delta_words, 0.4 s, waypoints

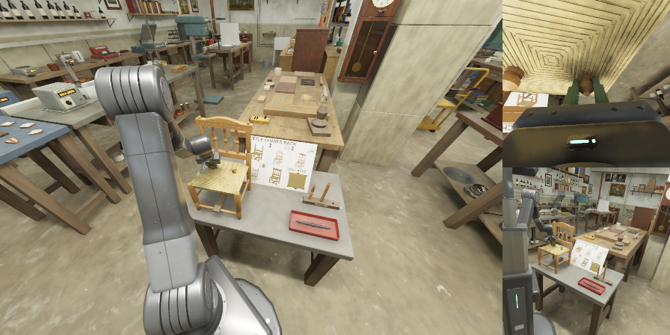R -205 590 667, -1 91 42, -100 0 -2, 25. Base. Head -43 42. Camera 816, 0 67 74, 100 0 0

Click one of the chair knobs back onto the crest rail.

R up 25 near 1 tipaway 0 close 25 B500500500 E502500
